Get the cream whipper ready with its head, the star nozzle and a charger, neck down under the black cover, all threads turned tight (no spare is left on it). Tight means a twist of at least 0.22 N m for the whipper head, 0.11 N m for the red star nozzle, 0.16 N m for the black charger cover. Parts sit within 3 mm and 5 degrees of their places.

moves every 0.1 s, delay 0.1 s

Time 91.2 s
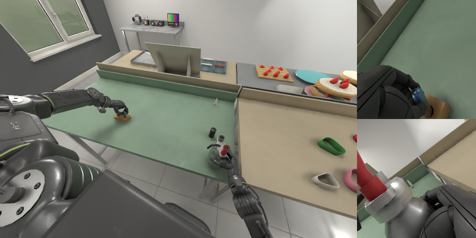C548 R546631309432520571572499569066t514500604i518578605m504579605r490579602l478576591e576625189 L414634377500600500428500431000t515463601i522441606m504464596r492466551l483467546e392558296 E527548

L512461494t499489496i496519494m501485510r500500498
L527463487t501499500i491514496m501485508r500500498l500500498
L543468480500499500500t501503501i493513496m501485507r500499498
L556475474t500503502i495513497r500499498l500499498
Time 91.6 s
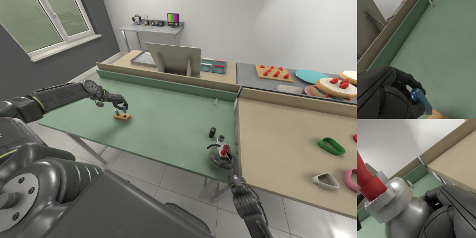C548 R546631309432520571572499569066t514500604i518578605m504579605r490579602l478576591e576625189 L421622373500600500428500431001t514464601i523441606m505459601r492466549l482467544e388558289 E527548

L563479471t500504501i496512497l500499499
L567481469t499504502i496511498m501488505r500499499
L569482468t500502500i498507498m501495502r500499500l500499501
L571482467t501498499i499506498m500503498r500499501
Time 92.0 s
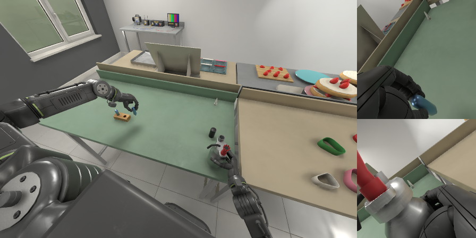C548 R546631309432520571572499569066t514500604i518578605m504579605r490579602l478576591e576625189 L443615364499600500429500430013t512472604i520446606m505447606r492465548l482466543e387558287 E527548

L572482466499499499500t502494498i499506498m500504498
L572482466t502491497i499507498m499505498r500499500
L572481467t503484495i498510497m499506498
L569482468t504476490i498514495m499509496l500500499
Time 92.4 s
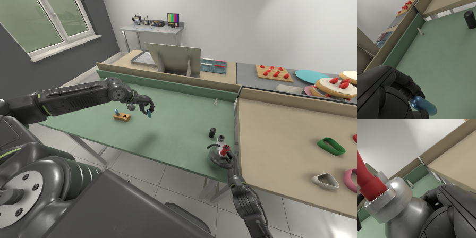C548 R546631309432520571572499569066t514500604i518578605m504579605r490579602l478576591e576625189 L468609352500600500429500429010t513472604i520447605m505451604r492464548l482466544e391556294 E527548

L567482468500499499500r500500499
L567483468t503479491i498515494m500506497
L570482467t502484494i498513496m501502500l500499499
L571481467t502488496i498512497m501499501e553482548
